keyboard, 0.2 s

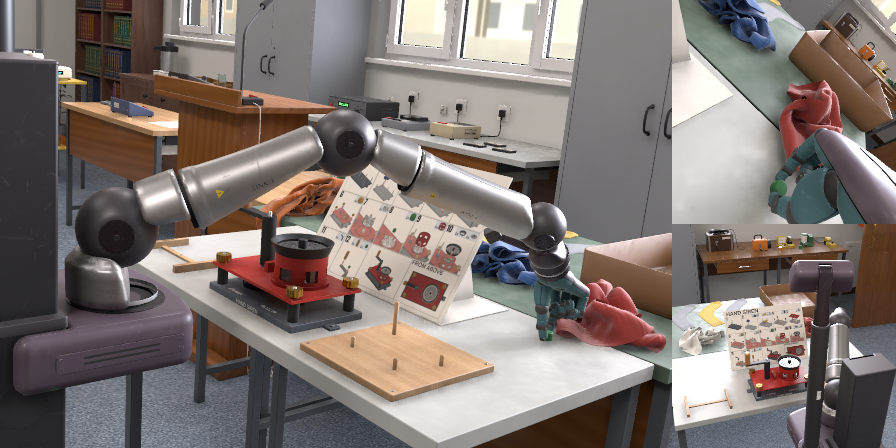R 413 483 1351, 0 100 0, 66 0 75, 5, tips 15 30 124, 17 57 125, 6 44 70, -10 40 62, -21 40 56. Base. Camera 489, 2 23 97, 100 -8 0

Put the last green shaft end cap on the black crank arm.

> a23 r14 w2 x5 middle 0 0 -2 ring 0 0 -1 little 0 1 -1
